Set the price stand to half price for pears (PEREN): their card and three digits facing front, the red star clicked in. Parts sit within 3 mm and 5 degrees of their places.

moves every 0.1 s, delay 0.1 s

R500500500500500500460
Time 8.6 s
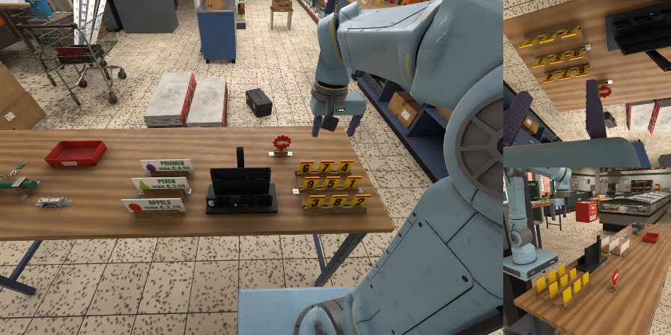C547 R536581352500600500400500497072e543519271

R492504502500504500460
R480509504500511500460
R468515507500515500464
R459520509500516500500
R454522510500516500500
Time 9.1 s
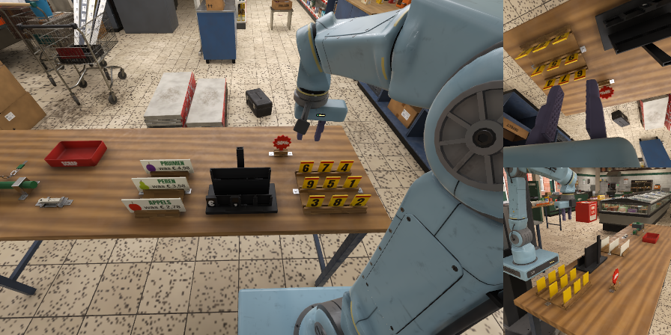C547 R523587354500600500401500517021e541519277

R453522510500515500500
R453522510500515500500
R452522510500516500500
R452523510501516500500
R453522509501516501500
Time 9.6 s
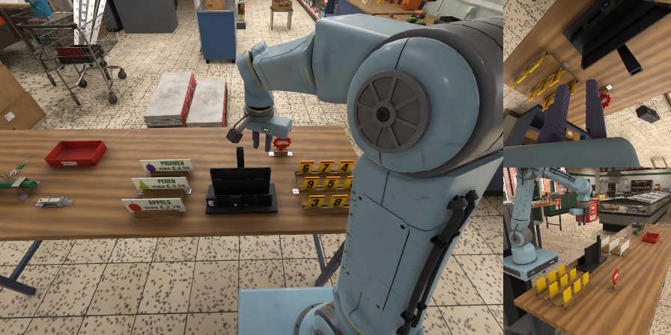C547 R497600360500600500411500545021e531523290

R453522510500516501500
R453522510500515500500
R453522510500515500500
R453522510501516500500
R453523510501516500500
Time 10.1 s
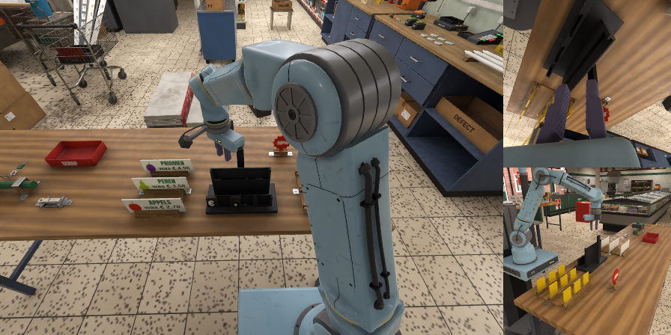C547 R470612365501600500428500570021e515532303

R453523509500516501500
R453523509500516501500
R454523510500516500500
R453523510501516500500
R453523511501515501500
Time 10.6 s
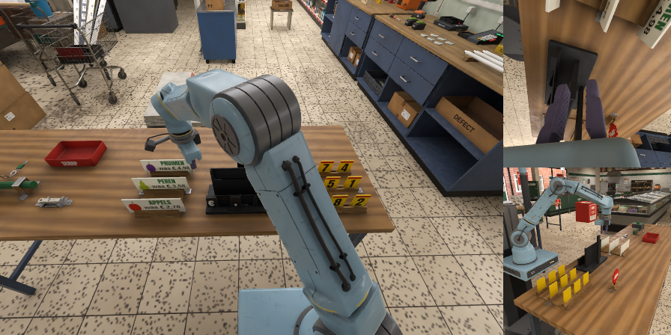C547 R444625370501600500453500588021e495547313

R454523510500515501500
R455524510500516500500
R459522509501516500500
R466519507501515501500
R475515506500515501500
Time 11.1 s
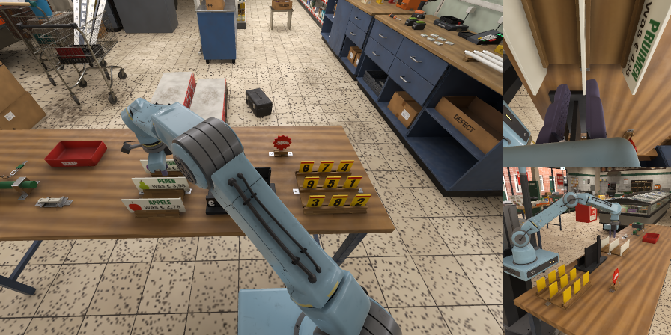C547 R421637374500600500481500598021e478568318

R484512504500515500500
R491507503501512500500
hold
hold
hold
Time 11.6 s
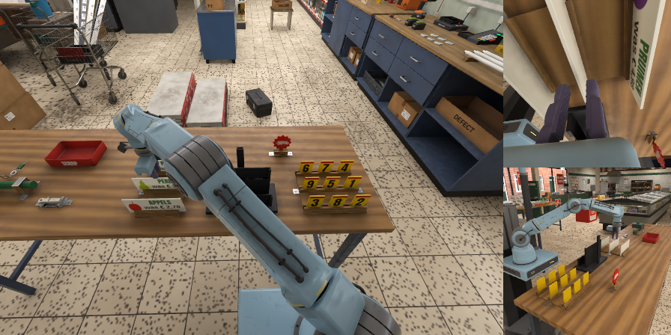C547 R416640375500600500498500600021e473575319

hold
R500512497
R499523494499500501500
R499525493
R500519495
R500511496
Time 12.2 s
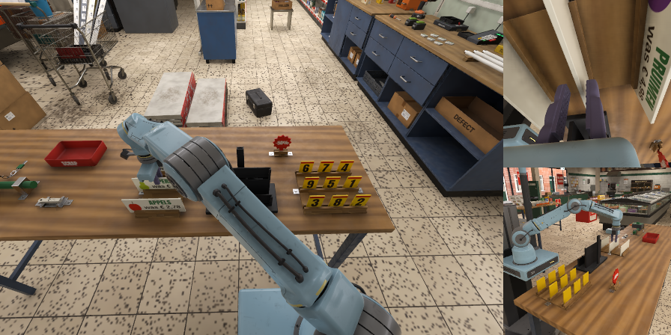C547 R416649373500600499498501600021e473576319

hold
hold
hold
R500500501500500500479
hold
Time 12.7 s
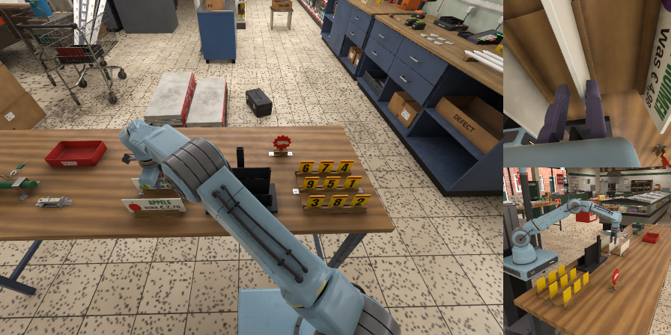C547 R416651373499600499498501600021e473576319

hold
hold
hold
hold
R500497500
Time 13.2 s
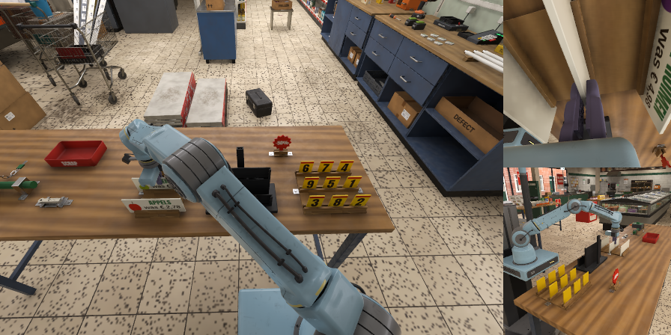C547 R416651373499600499497501600004e472576319

R500486500
R502473500
R511465501
R521461502
R532461503
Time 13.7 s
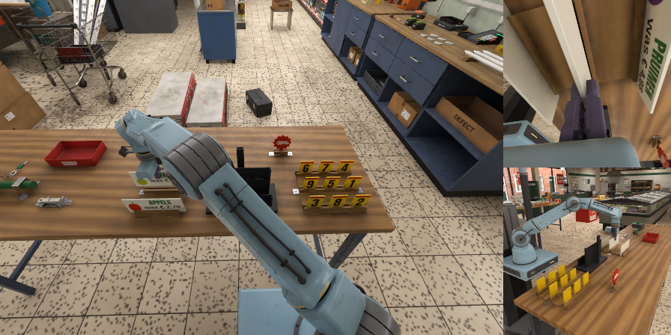C547 R419639373499600500497500600004e477567317

R538463503
R541467502
R542469501
R543469498
R543470495
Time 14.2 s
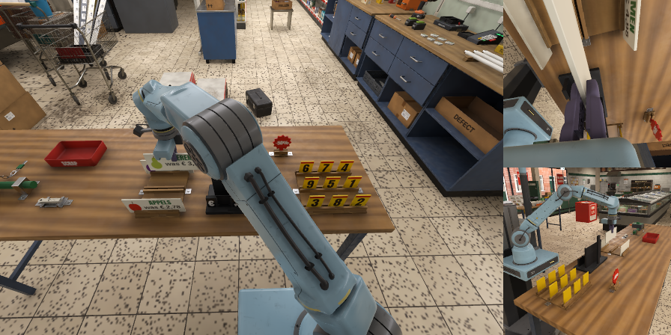C547 R441619374499600500497500600004e493548312

R544474491
R546478489
R549484490
R551489492
R550495495
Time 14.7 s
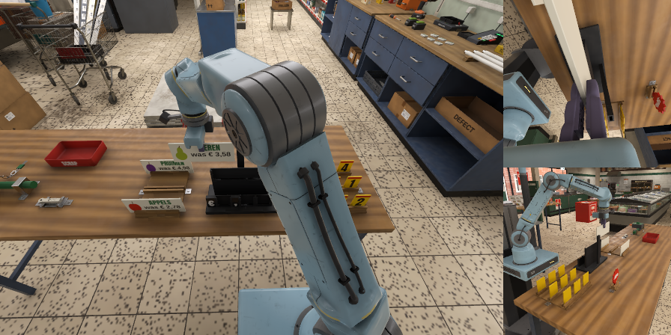C547 R467608369499600500497500600004e510533302

R546501496
R539507498
R531511499
R518513500
R508512500
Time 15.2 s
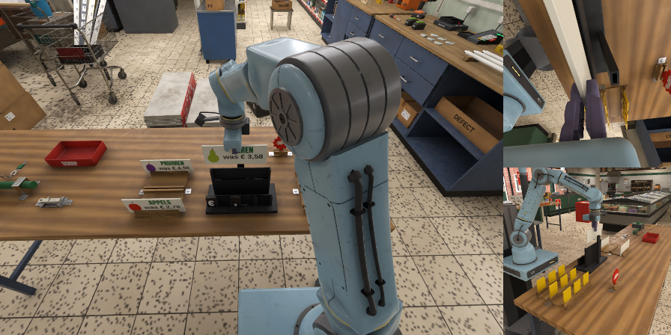C547 R488610368499600500497500600004e518529299

R502507500
hold
hold
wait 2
R499502500
R498505501
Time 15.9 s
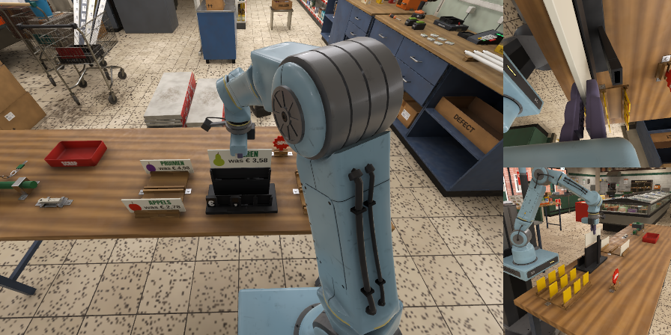C547 R489613368499600500497500600004e518529300

R498506501
R500505500
R500505499
R500505500
hold
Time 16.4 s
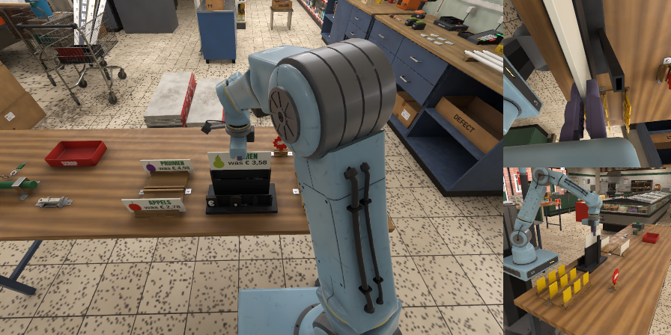C547 R488616368499600500497500600004e517530301

hold
hold
R500508500
R500517500
R500522500
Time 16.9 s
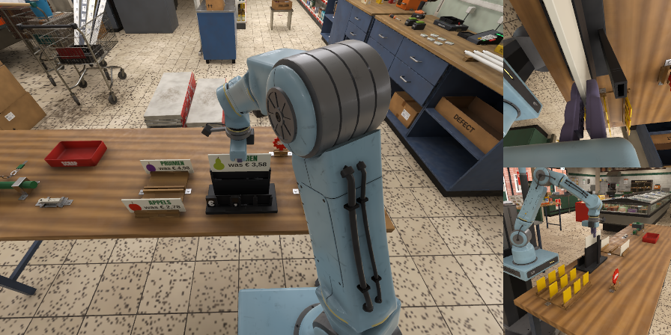C547 R489620368499600500497500600004e516531302

R500520500
R500514500
R500508500
R500504500
hold
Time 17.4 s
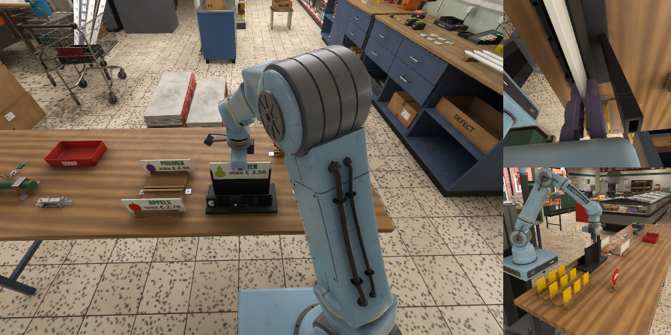C547 R489627368499600500497500600004e515533305

hold
hold
R500500500500500500516
hold
hold
hold
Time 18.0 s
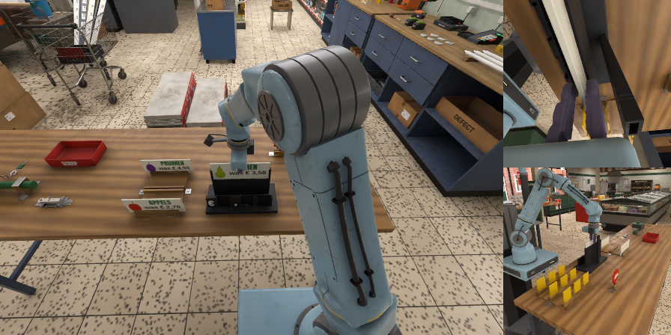C547 R489627368499600500497500600022e515533305

R500493500
R500481502
R506473499
R517472492
R531477489
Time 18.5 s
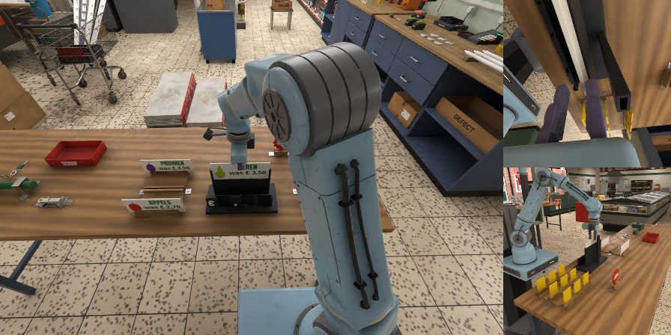C547 R491619368499600500497500600022e519529300

R543486492
R549495498
R553502502
R552507505
R551510508
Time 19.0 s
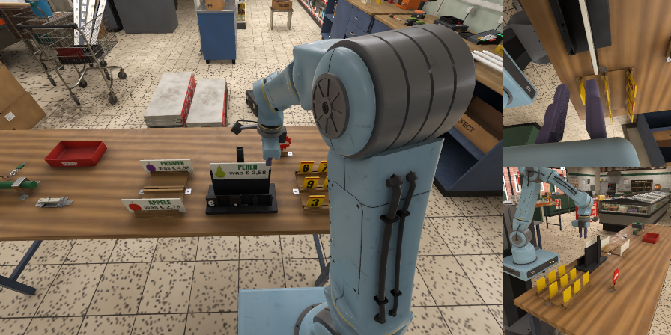C547 R515615366499600500497500600022e530525296

R552511509
R551512509
R550513509
R551513509
R549513508
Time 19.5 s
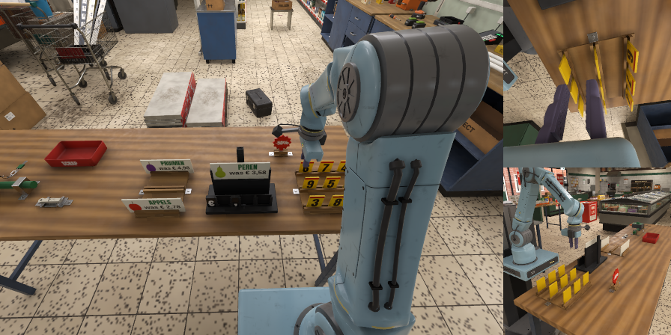C547 R544621371499600500497500600022e537528304

R551514508
R551515508
R550514507
R549516506
R548520505
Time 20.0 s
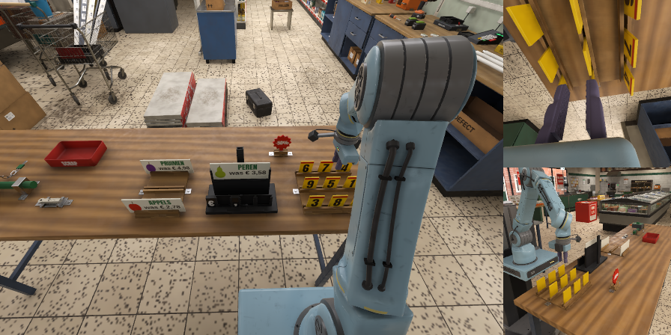C547 R572629376499600500497500600022e548533315

R541524504
R531528503
R518530501
R507530498
R501525496
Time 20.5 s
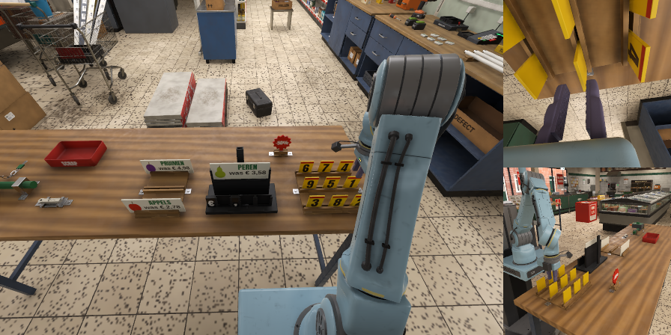C547 R589644378499600500497500600022e556541325

R500517496
R500509496
hold
hold
R500500500
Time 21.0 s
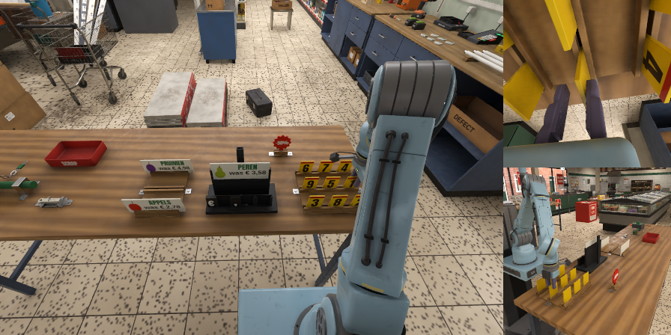C547 R589650376499600500498500600022e557543327

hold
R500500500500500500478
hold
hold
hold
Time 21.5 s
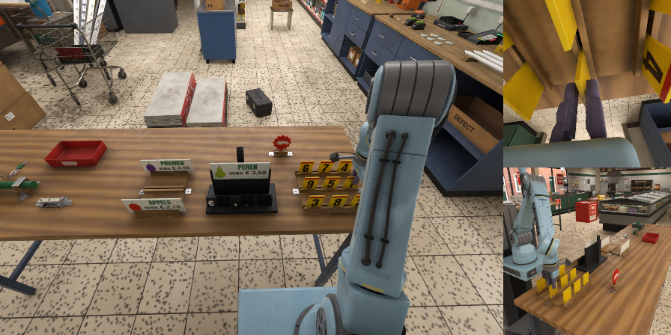C547 R589650376499600500497500600005e557543327

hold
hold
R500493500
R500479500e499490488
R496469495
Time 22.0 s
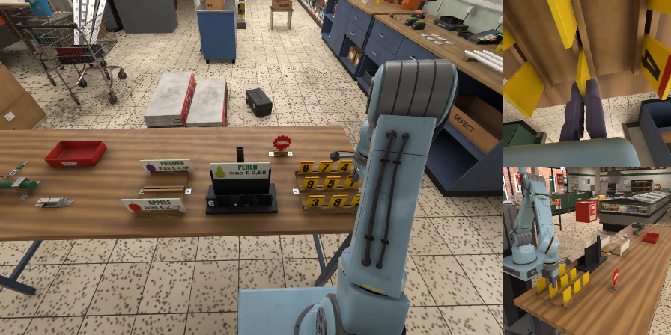C547 R589646376499600500497500600005e557541324

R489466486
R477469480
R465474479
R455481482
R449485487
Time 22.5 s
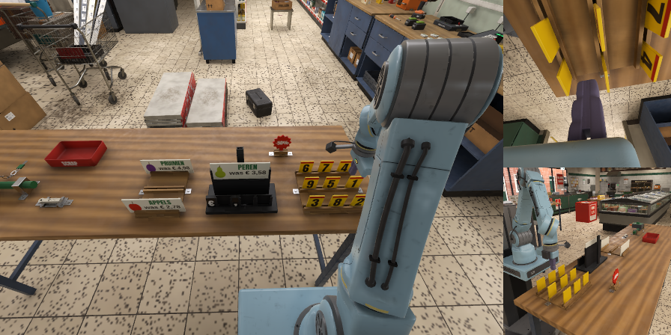C547 R574631366499600500497500600000e548529308

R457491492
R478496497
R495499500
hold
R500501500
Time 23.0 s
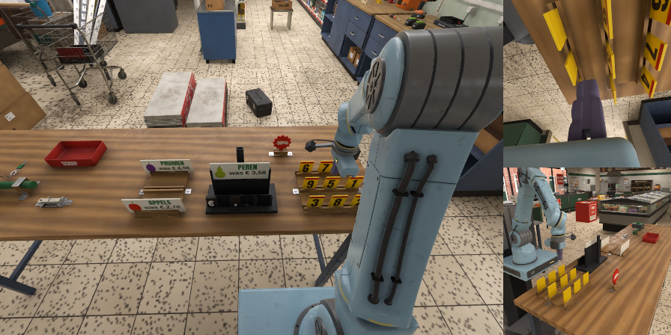C547 R562628364500600500497500600000e543527303

hold
R500500500500500500522
hold
hold
hold
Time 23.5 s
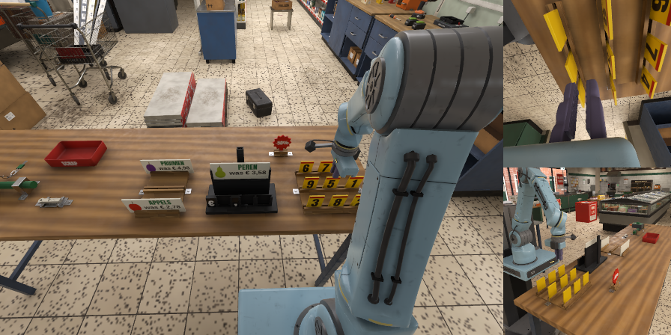C547 R562628364499600500497500600022e543527303

R503500501
R512501506
R523503512
R534505517
R541508520
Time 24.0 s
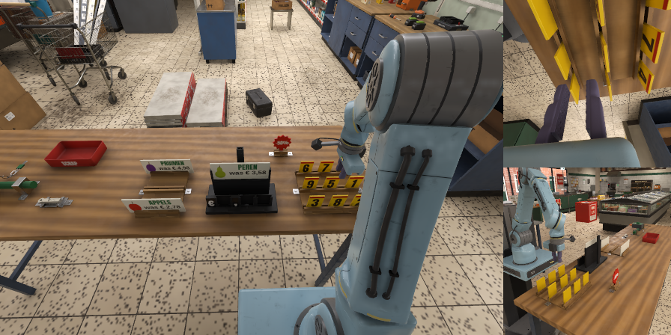C547 R571629369499600500497500600022e547530309

R543514521
R539520519
R530524514
R519527509
R509529503
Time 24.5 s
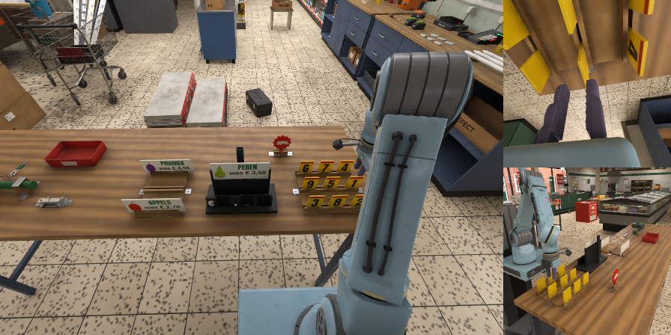C547 R590641378499600500497500600022e556540323

R503527498
R500520495
R499513495
hold
hold
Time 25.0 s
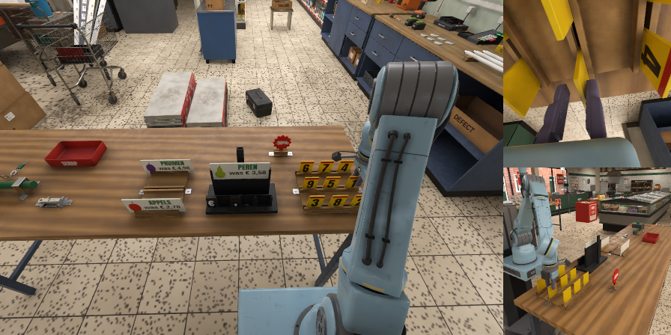C547 R590650376499600500497500600022e558543327

R500500500500501500478
hold
hold
hold
hold
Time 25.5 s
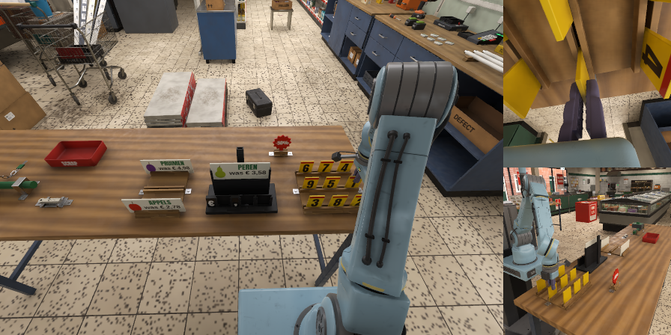C547 R590650376499600500498500600004e558543327

hold
hold
R499491501
R499476501
R496462500
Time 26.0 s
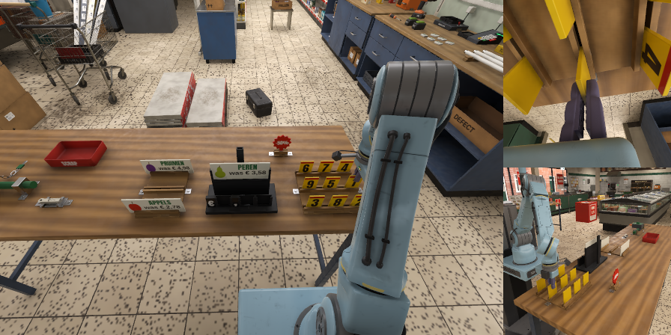C547 R590646376499600500498500600004e557541325

R491453499
R480454495
R466461492
R455473489
R450485488
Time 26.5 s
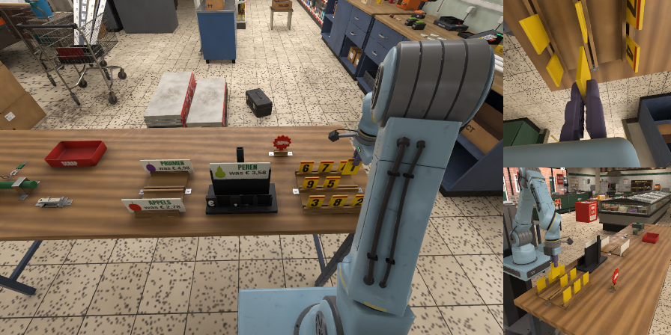C547 R576624373500600500498500600004e548530310

R446492487
R446496486
R445498486
R445499488
R445500490500499500500
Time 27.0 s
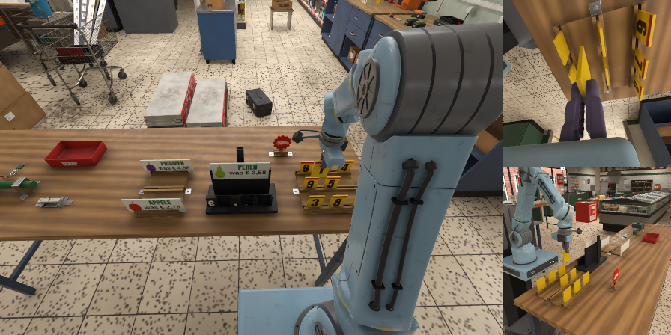C547 R546622365500600500498500600004e538525298

R445500492
R444500493
R445501493
R446502493
R445502494
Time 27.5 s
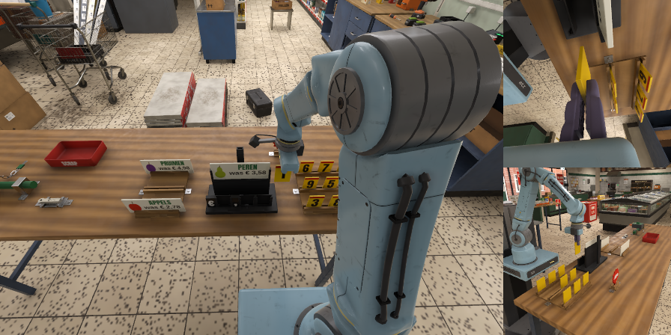C547 R516622361500600500498500600004e529525295

R445503494
R445505493
R447507494
R448510494
R456513495
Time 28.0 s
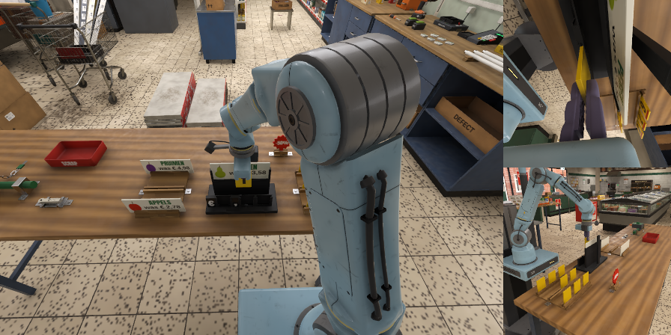C547 R486625357500600500498500600004e516529297

R464515496
R476515497
R487513498
R496509499
hold
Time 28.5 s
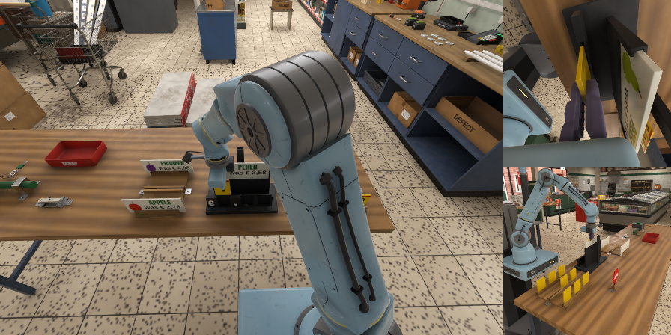C547 R474633355500600500498500600004e509533300

hold
R500500500
R500501500
R500503501500500501500
R500504501
R500505500
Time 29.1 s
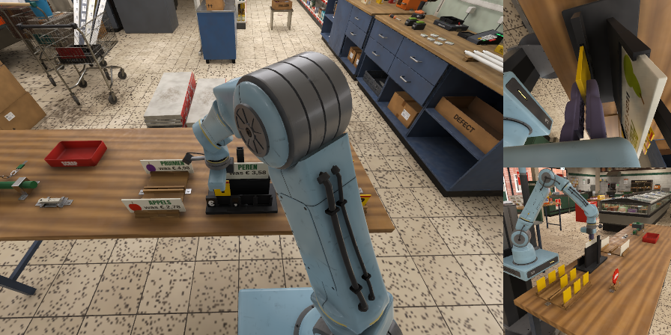C547 R474634356499600500498500600004e508533301

R499506500
R500505500
hold
hold
R500500500
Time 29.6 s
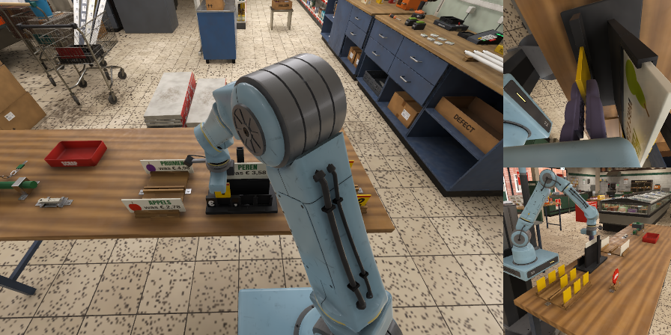C547 R474636355499600500498500600004e508534301

hold
hold
hold
R500509500
R500518500
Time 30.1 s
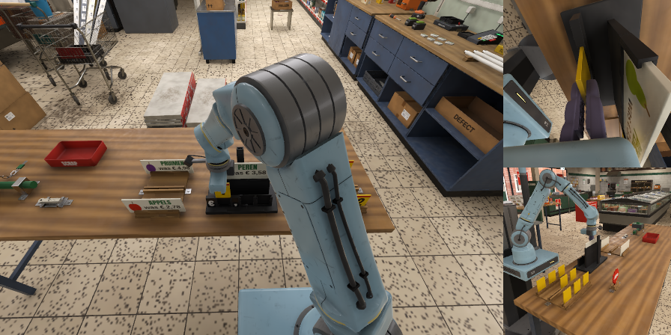C547 R474636355499600500498500600004e507534302

R500523500
R500522500
R500515500
R500509500
R500504500
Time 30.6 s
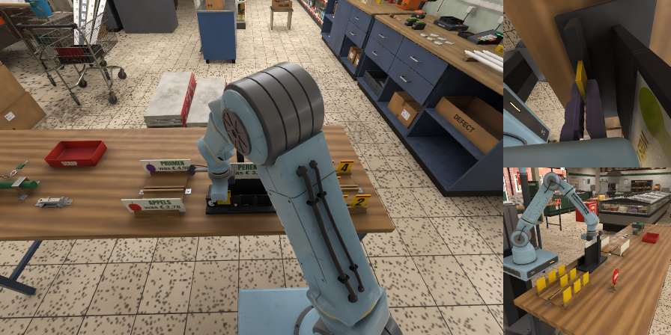C547 R474647355499600500498500600004e504538306

hold
hold
R500500500
R500500500500500500516
hold
hold
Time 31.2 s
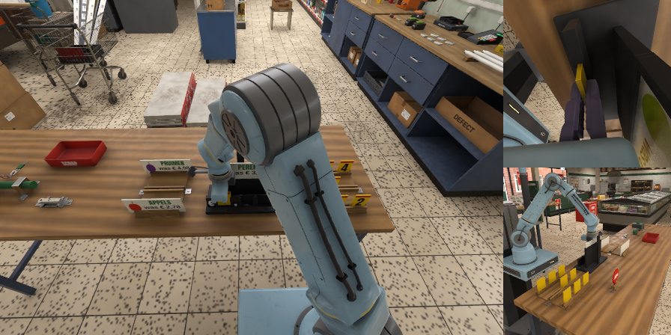C547 R474647355499600500498500600012e504538306

hold
R500498500
R501488501
R503476501
R515470496
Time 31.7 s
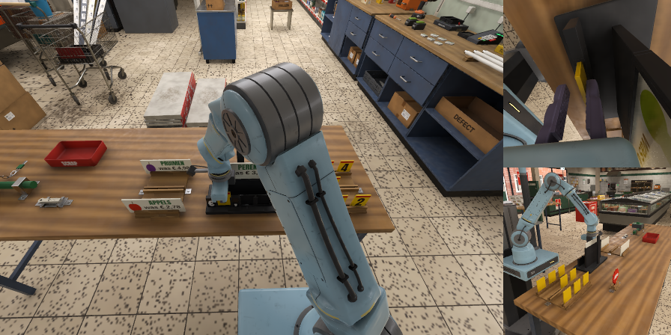C547 R475643356499600500498500600022e506536304

R529471491
R541474491
R547476496
R550482504
R552486511
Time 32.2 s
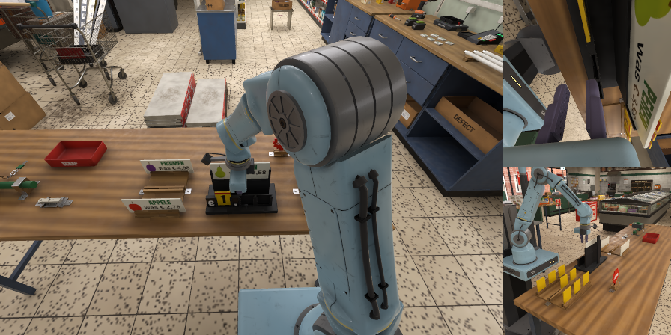C547 R494629353499600500497500600022e522526295

R550492517
R550495521500500499500
R549498525
R547500526
R547502528
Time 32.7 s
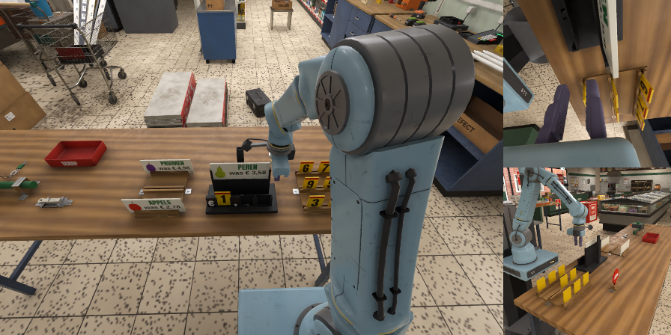C547 R521625364499600500497500600022e530527300

R547503529
R546505530
R544507530
R544509531
R544511531
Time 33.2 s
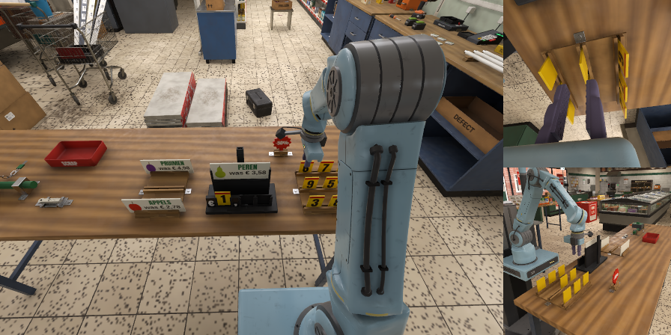C547 R547628381499600500497500600022e538534315

R542514530e521520531
R540518529e522523531
R533524524e517523528
R521528516500500499500e512521523
R510530506
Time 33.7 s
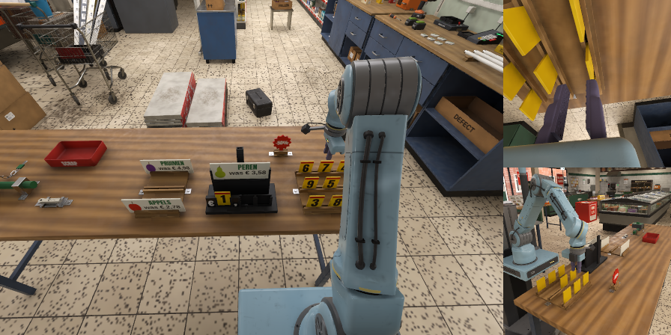C547 R567638396499600500497500600022e547546331

R503530499
R500522496
R500513496
R500507497
hold
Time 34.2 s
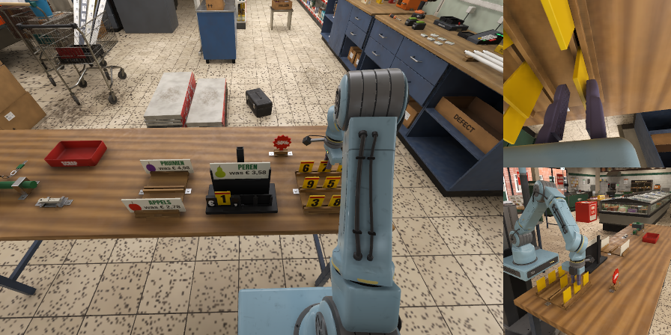C547 R569650396500600500497500600022e548549335

hold
hold
R500499500500500500478
hold
R500500500
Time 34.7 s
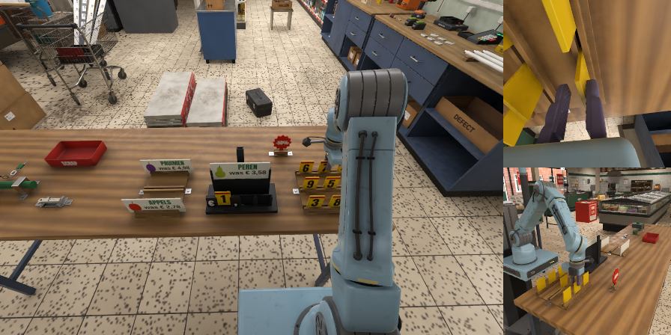C547 R569650396500600500497500600011e548549335

hold
hold
hold
R500498500
R500488500
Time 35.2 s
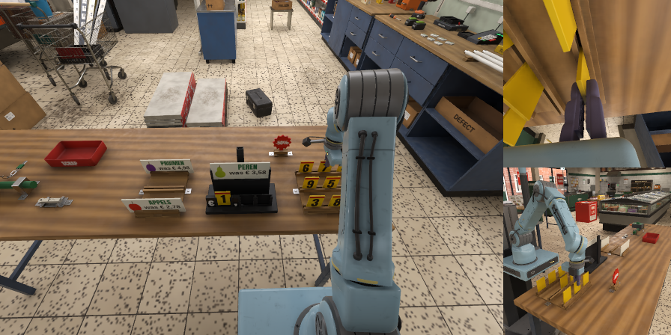C547 R569650395500600500497500600004e548549334

R499475499
R495468493
R489466485
R478470476
R470475471
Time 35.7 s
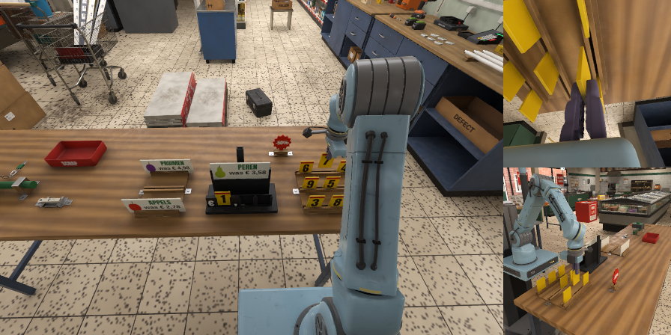C547 R564634389500600500498500600004e544539323

R464480470
R461485471
R458488472
R457490474
R457492476
